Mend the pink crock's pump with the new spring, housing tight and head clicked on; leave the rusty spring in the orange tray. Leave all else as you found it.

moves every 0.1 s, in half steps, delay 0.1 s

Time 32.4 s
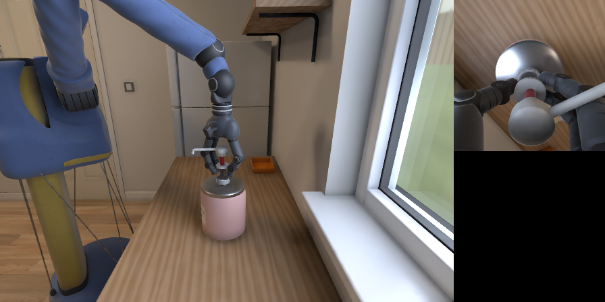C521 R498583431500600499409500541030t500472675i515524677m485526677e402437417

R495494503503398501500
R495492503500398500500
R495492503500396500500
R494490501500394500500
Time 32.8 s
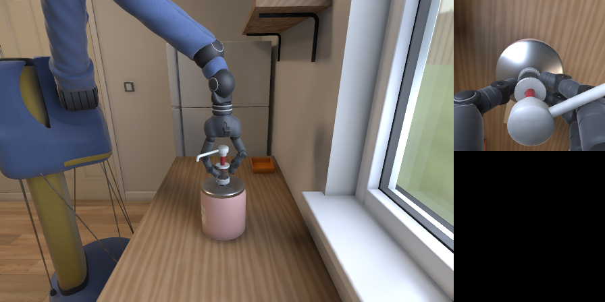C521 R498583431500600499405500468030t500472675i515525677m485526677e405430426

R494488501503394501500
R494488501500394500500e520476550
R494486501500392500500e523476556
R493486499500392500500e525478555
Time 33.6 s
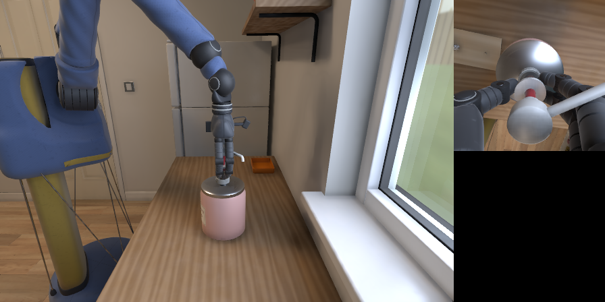C521 R498583431500600500530500404030t500472676i515525677m485526678e411421447

R496488496502422499500e491520455
R496492497502448499500e494524452
R497498499500476500500e505520473
hold
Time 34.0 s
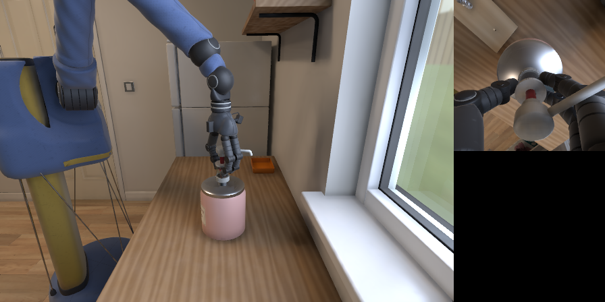C521 R498582431501600501565500424030t500472676i515524677m485526678e408423440

R497498499
hold
Rt500527489i500483494m500477492
R495496498500524500500
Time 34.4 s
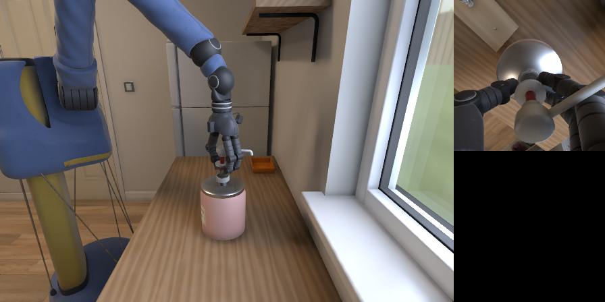C521 R498582431500600500565500424030t500472676i515523677m485526678e408423440

R495496498498556501500
R495496498498582501500
R495494498500596500500
R495484498500582500500e489528450
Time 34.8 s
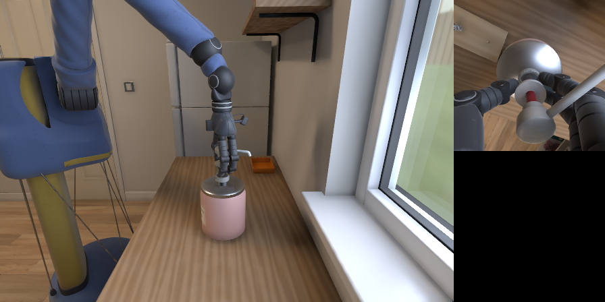C521 R498581431500600500519500402030t500472676i515523677m485526678e405426433

R496470500500544500500e484522459
R496452502e478518460
R497438504e472520456
R496432502e474524452
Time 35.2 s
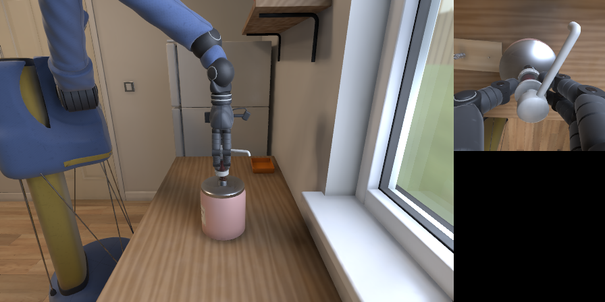C521 R498572431501600500500500400030t500472676i515523677m485527678e398429424

R496434497e478524460
R494448483e485512478
R488476466e493506490
R483506448e497512486
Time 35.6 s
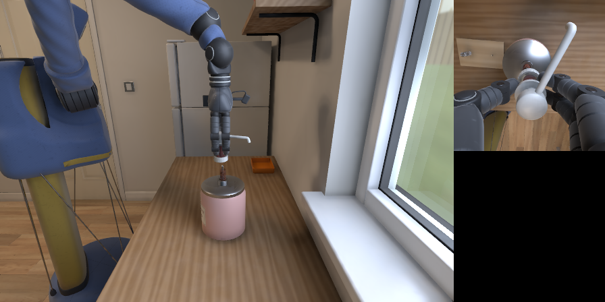C521 R497563427501600500500500400030t500472676i515523677m485527678e392431418

R477536431
R475556421
R475566421
R474568424
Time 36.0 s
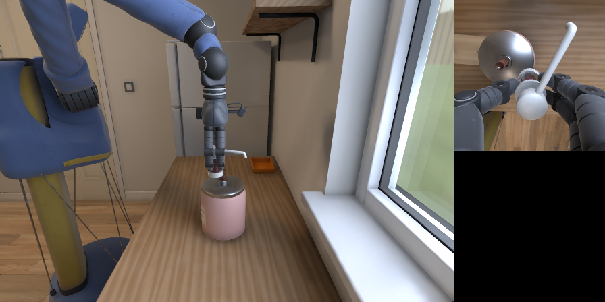C521 R492574411500600501500501400030t500472676i515523677m485527678e391436412

R475570426
R475570426
R474572430i500484495m500477491
R475576432
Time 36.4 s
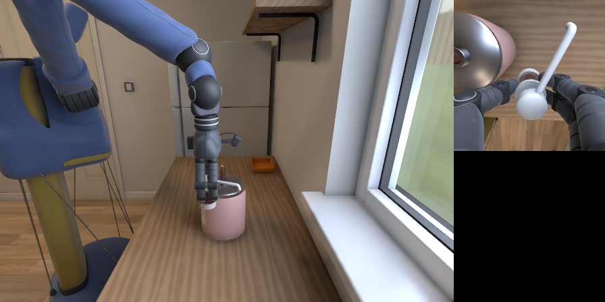C521 R488590395500600501500501400030t500472676i515523677m485527678e392443405

R479582439
R481588447
R483592457e532564464
R488592470497500499500e532566466
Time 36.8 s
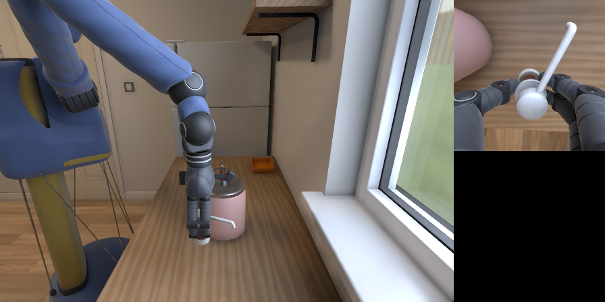C521 R485609384500600501500501400030t500473676i515523677m485527678e396454399

R492586484e532564471
R496568496
R496546500
R496528502
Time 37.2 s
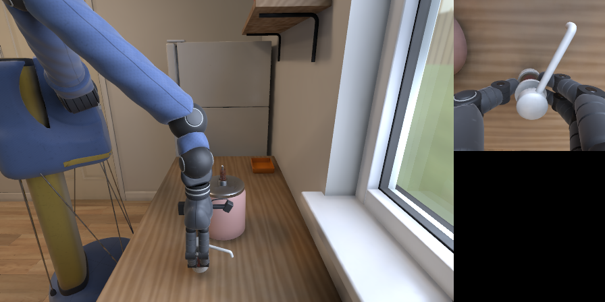C521 R484625381500600500500500400030t500473676i515523677m485527678e401463395

R498516501
R498508501
hold
hold
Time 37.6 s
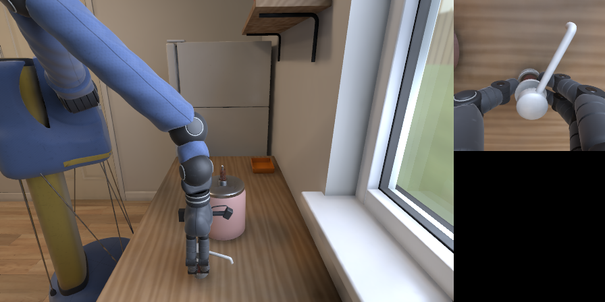C521 R484628381500600500500500400030t500473676i515523677m485527678e402465394

hold
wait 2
R498498501
hold
hold
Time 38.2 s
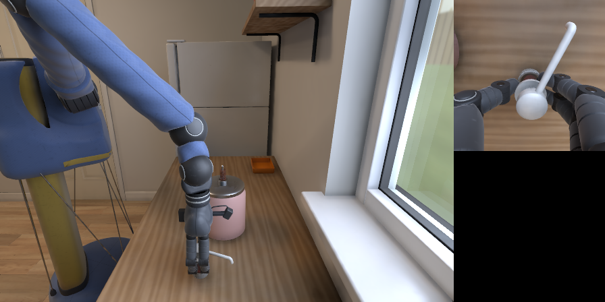C521 R484628381500600500500500400030t500473676i515523677m485527678e402465394

Rt500514496i500492498m500487496
R498496501t500499500i500499500m500499500
Rt500499500i500501500m500501500
Rt500498500i500503500m500503500
Rt500498500i500504500m500504500
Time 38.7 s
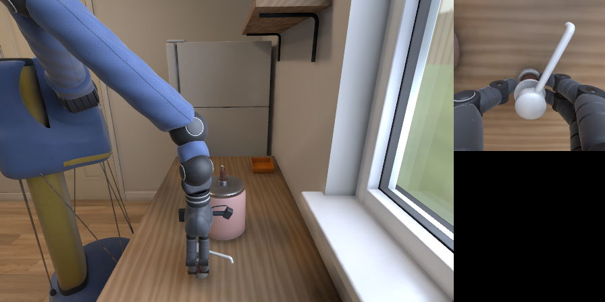C521 R484628381500600500500500400034t500470676i515525677m485529678e402465394

R497496499t500492500i500511500m500508500
Rt500488500i500515500m500511500
R498492501t500491500
R498478501m500505500
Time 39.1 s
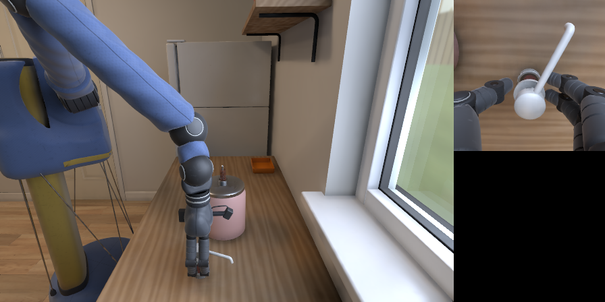C521 R484627381500600500500500400057t500459676i515538677m485539678e402465394

R498458501
R498432501
R497410504i500500501
R498396505e474456520
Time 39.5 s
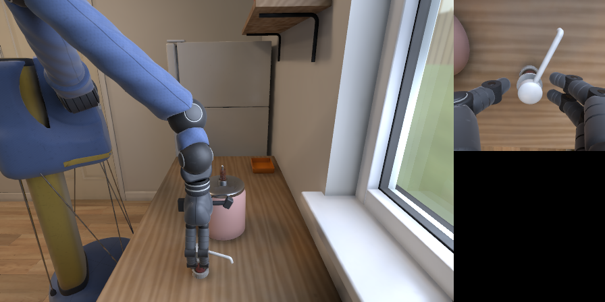C521 R484615381500600500500500400060t500458676i515541678m485540678e397457397

R500392509
R504394522
R509398536
R515406553
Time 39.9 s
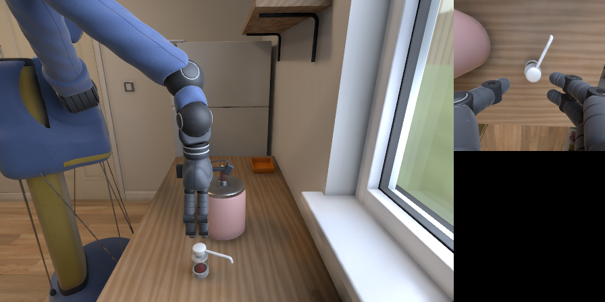C521 R485593386501600499500499400060t500458676i515541678m485541678e391445404

R517416565
R521428579
R522438585
R523448591
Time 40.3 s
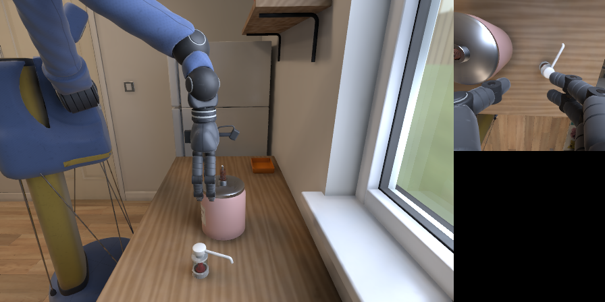C521 R490578401500600499500499400060t500458676i515541678m485541678e390437411

R523454596
R525458597e523496515
R524462595e523512497
R522476585e525530479
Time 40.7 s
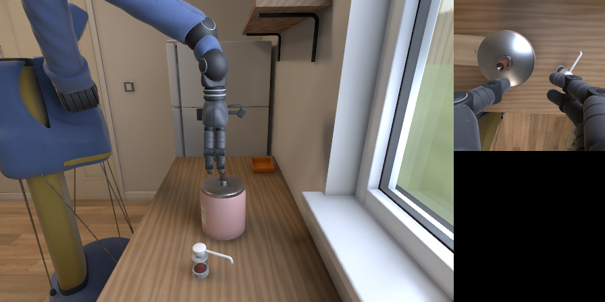C521 R495569422500600499500499400060t500458676i515541678m485541678e392434415

R517492570e530530483
R510512544
R503520523
R497516508
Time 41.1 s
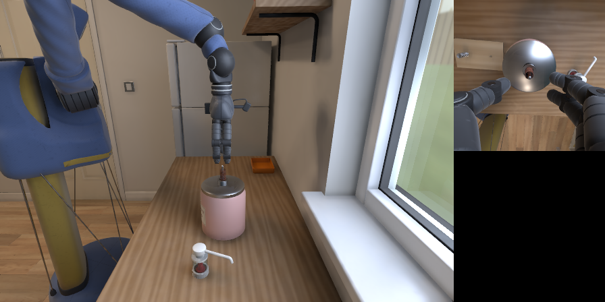C521 R498571432500600499500499400060t500458676i515541678m485541678e397438413

R496504502
hold
hold
R496514502t500504501i500495500m500496500
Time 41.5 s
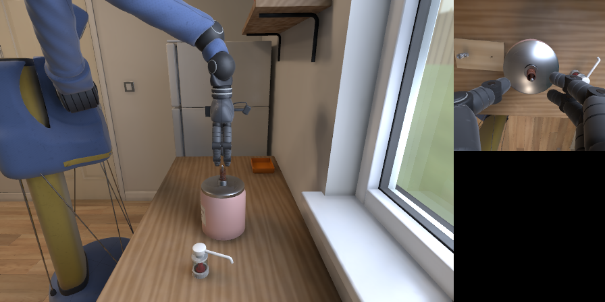C521 R498572432500600500500500400060t500458676i515541678m485541678e397439412

R495532503t500511501i500488500m500488500
R496546502t500512500i500488500m500488500
R496550502t500513500i500487500m500488500
R496540500t500513500i500487500m500488500
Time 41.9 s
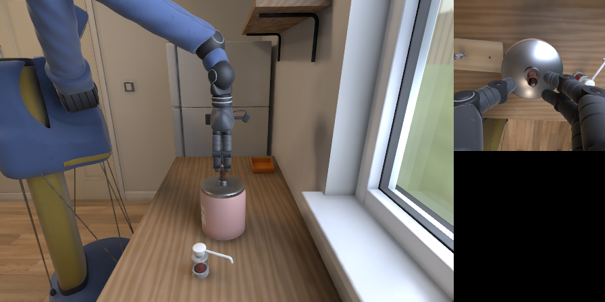C521 R498581432500600500500500400035t500471677i515528678m485529678e401443410

R496524500t500512500i500487500m500488500
Rt500511500i500489500m500488500
R496500502t500504499i500497499m500497499
Rt500503500i500496500m500497500
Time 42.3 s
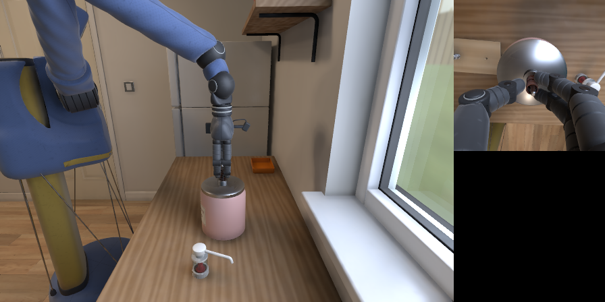C521 R498585432500600500500500400010t500483677i515515678m485516678e402445409

Rt500503499i500497499m500498499
Rt500508497i500493498m500494498
Rt500511495i500491496m500491497
Rt500511495i500491496m500491497
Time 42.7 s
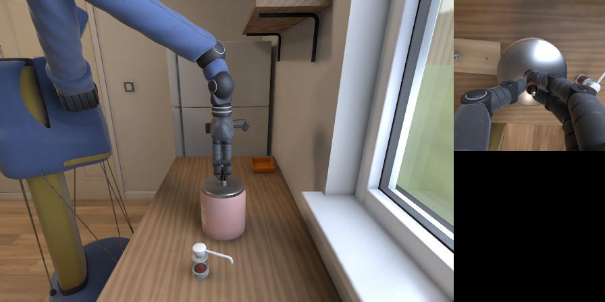C521 R498585432500600500500500400006t500486676i515514678m485514677e402445409

Rt500510496
hold
Rm500493498
R498492501
R498476501
R496456502
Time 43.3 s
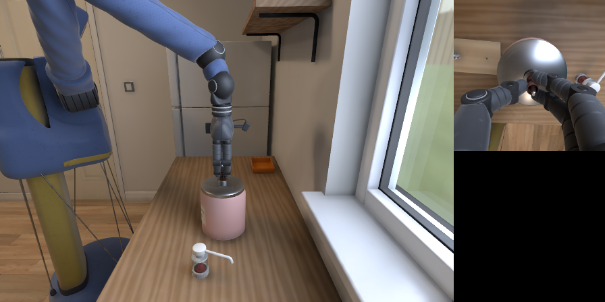C521 R498584432500600500500500400005t500486676i515513678m485514677e401444409

R496436502
R496426502
R498432505500498500500
R499448516500494500500
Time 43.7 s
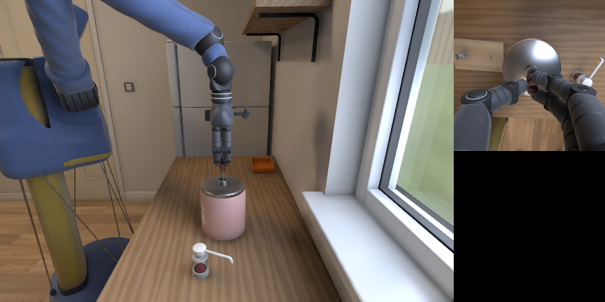C521 R497571432500600500500500400005t500486676i515513678m485514678e396437413

R501476542500490500500
R500502569501488502500
R500524591501488502500
R501534602500488500500
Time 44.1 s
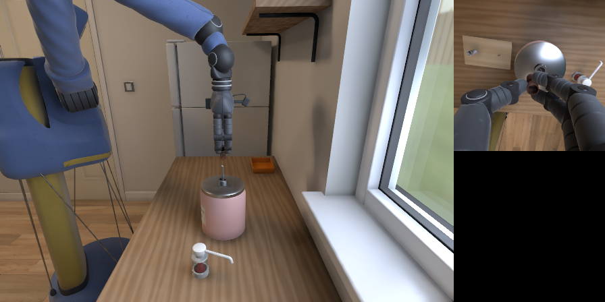C521 R498568443500600500507500400004t500486676i515513678m485514678e400436417

R499542607502488499500
R501542606502488499500
R501542606502488499500
R501542606502488499500
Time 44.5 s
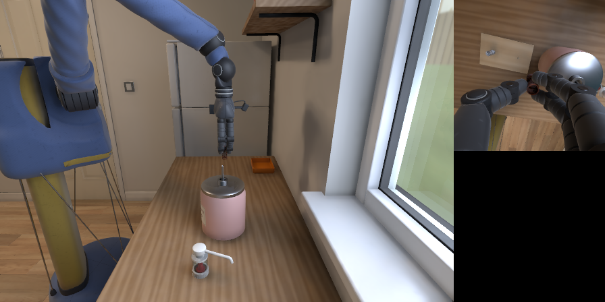C521 R499577465500600499516499401004t500486676i515513678m485514678e413440421

R506540606502488499500
R509538605502488499500
R518538605502488499500
R524536604502488499500
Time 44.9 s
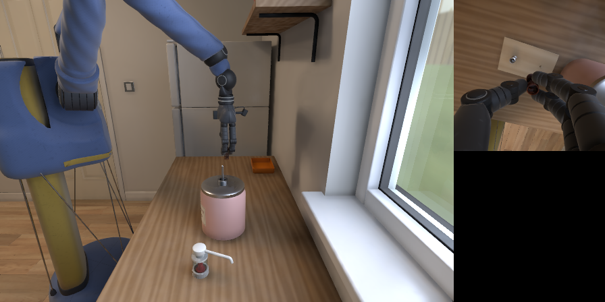C521 R501587488500600499525499403004t500486676i515513678m485514678e428443432

R532534602502488499500
R541532600502488499500
R548530597502488499500e580544554
R555528593504488498500e576548554
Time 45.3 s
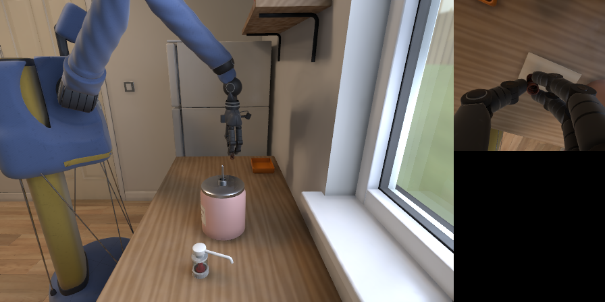C521 R508595509499600499533499406004t500486676i515513678m485514678e445447448

R561528588504488498500e570542566
R564524589501488497500e570550566
R567520590501488497500e568554565
R567522587501488497500e567560563
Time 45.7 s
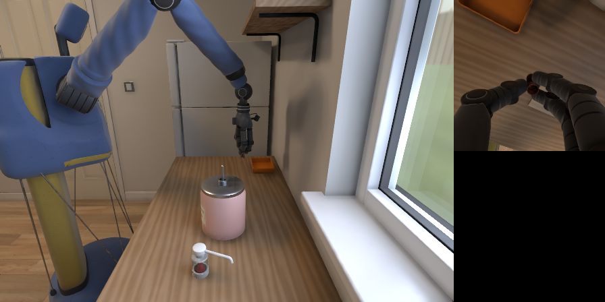C521 R521601529499600499541499409004t500486676i515513678m485514678e459456462

R567524587501488497500e561558570
R567528585502488499500e560566568
R567532585502488499500e554562578
R561542579501488497500e547554586
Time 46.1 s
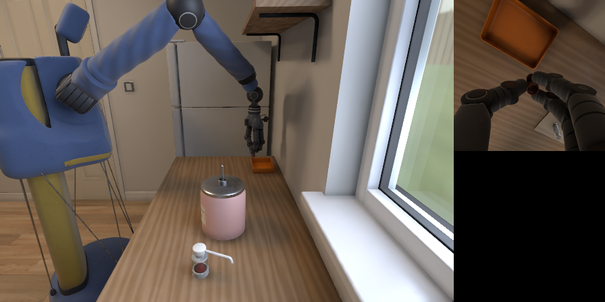C521 R536607547499600499549500413004t500486676i515513678m485514678e471468479

R546556562501488497500
R529564541501490497500
R515562517
R504552503
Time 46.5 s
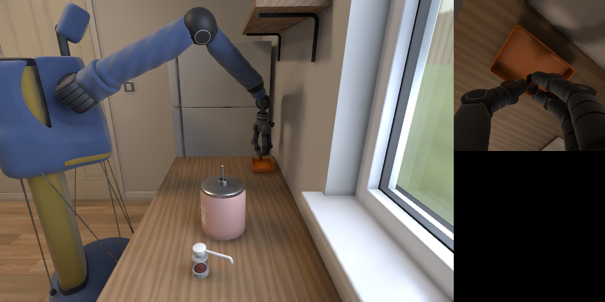C521 R545620560499600499556500417004t500486676i515513678m485514678e477477492

R498534496
R496520497
R497506499
hold
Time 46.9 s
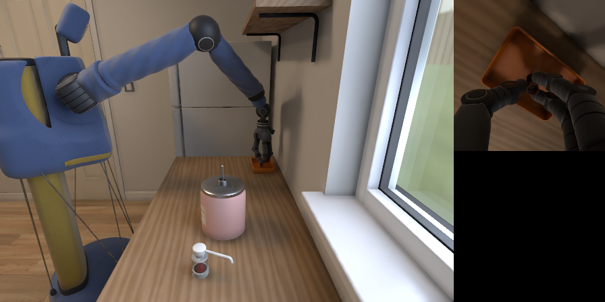C521 R545628559500600500556500417004t500486676i515513677m485513677e479480493

R497500499
hold
Rt500506498i500494498m500494498
R498498501t500502499i500498499m500498499
Rt500499500i500501500m500501500
R497498499t500498500i500502500m500502500
Rt500497500i500503500m500504500
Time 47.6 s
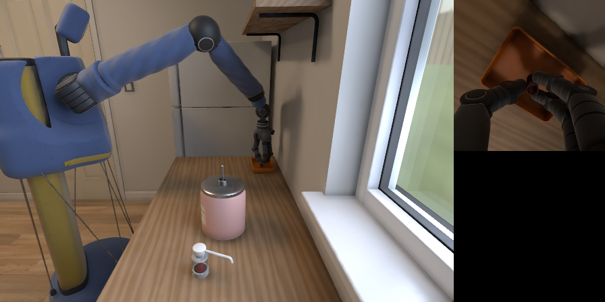C521 R545628559500600500556500417008t500484676i515514677m485515677e479480493

Rt500496500i500504500m500505500
R498494501t500487500i500514500m500514500
R498478501t500483500i500518500m500517500
R496458500i500514500e496490491
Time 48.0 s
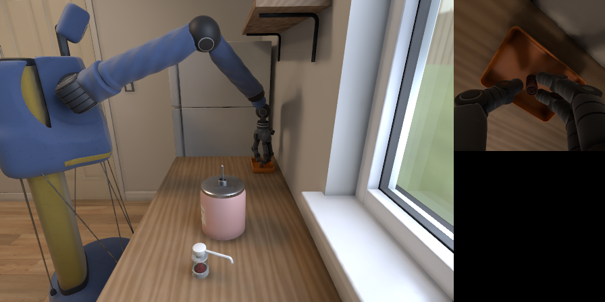C521 R545627559500600500556500417032t500472676i515526678m485527678e478479493

R490440494t500493500m500507500
R484432481
R466438459500498500500
R450452435
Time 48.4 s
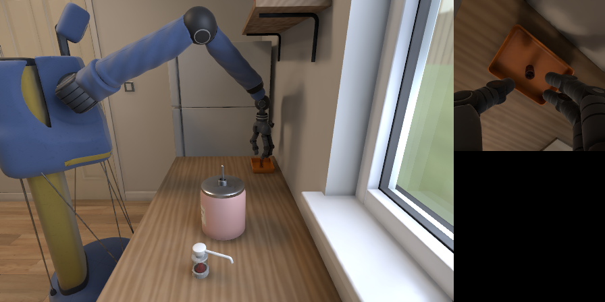C521 R542614555500600500556500417045t500466676i515533678m485534678e474471485

R439470421e472484411
R437484417e472496407
R434494416
R434498416
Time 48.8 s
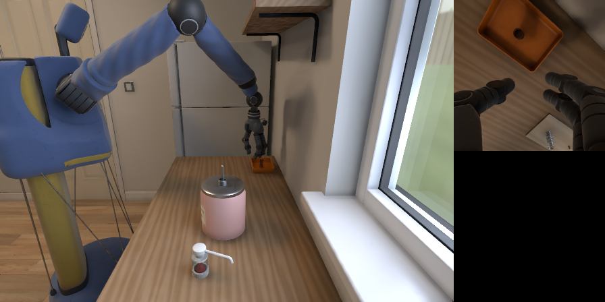C521 R529611537501600500556500417045t500466676i515533678m485534678e466467464

R434500416
R434500416e465512410
R434498416e463520407
R433500415e459520407
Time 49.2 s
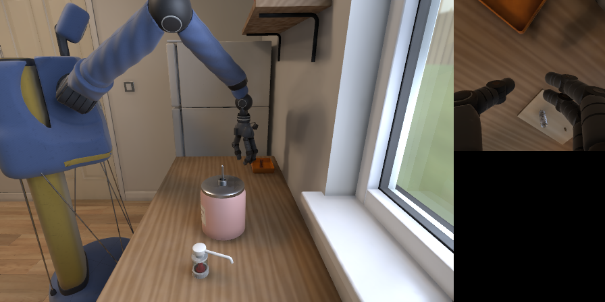C521 R516611519501600500556500417045t500466676i515533678m485534678e458469443

R436500416
R437500417
R441502426
R449508438
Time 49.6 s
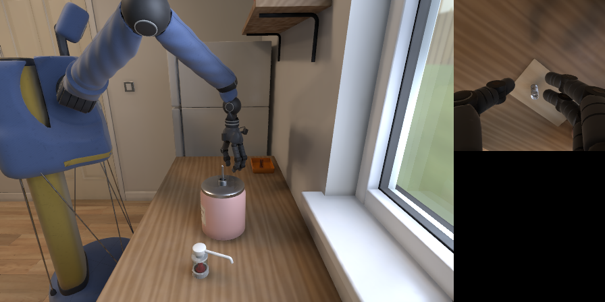C521 R503612502501600501556500417045t500466676i515533678m485534678e447473423

R466518459
R483522479
R495514494
R497504499
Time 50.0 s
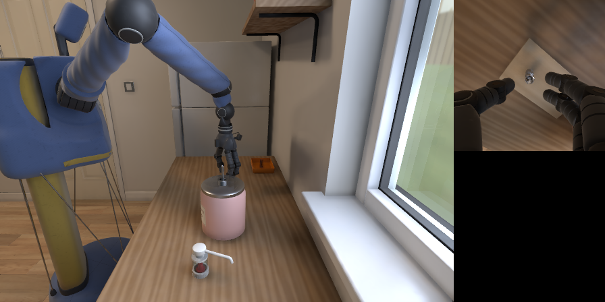C521 R499616496500600500556500417045t500466676i515533678m485534678e444476418

hold
hold
hold
hold
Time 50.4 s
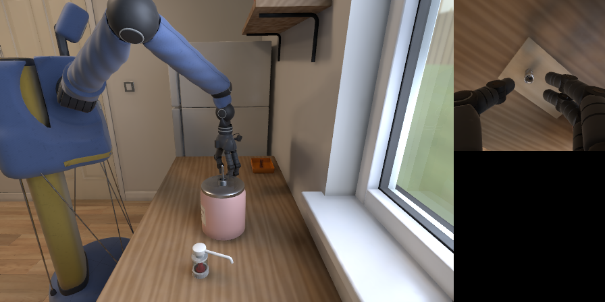C521 R499616495500600500556500417045t500466676i515533678m485534678e444476418

R494508505t500507500i500493500m500493500
R490522507t500511500i500489500m500489500
R492534506t500511500i500489500m500489500
R495538503t500511500i500489500m500489500e516530501
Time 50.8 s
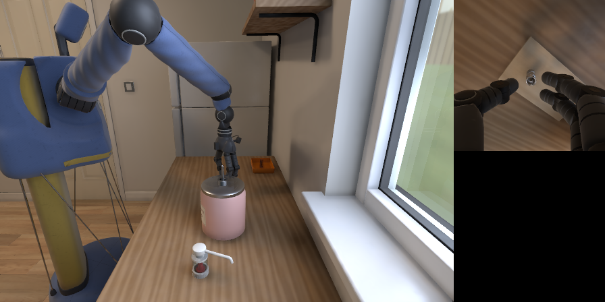C521 R498621497500600500556500417027t500475676i515524678m485525678e446478420

R496530500t500511500i500489500m500489500
R497518499t500501500i500499500m500499500
R498506501t500505498i500496499m500496499
Rt500501500i500499500m500499500
